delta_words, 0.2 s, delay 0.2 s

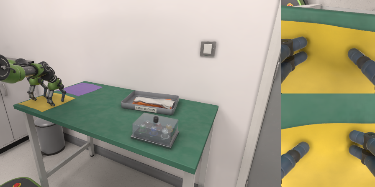R -532 452 1075, -1 100 0, -49 -1 -87, 56, tips 0 -36 145, 12 37 146, -12 37 146. L -696 452 1166, -1 100 -1, 49 1 87, 58, tips 0 37 145, 12 -37 146, -12 -37 147. Base. Camera 469, 0 35 94, 100 0 0

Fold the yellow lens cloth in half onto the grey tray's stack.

R down 2 tipaway 0 close 24t500511499i500488499m500487499 L left 1 down 3 near 1 tipaway 0 close 28t500485498i500512499m500514499 B500500500
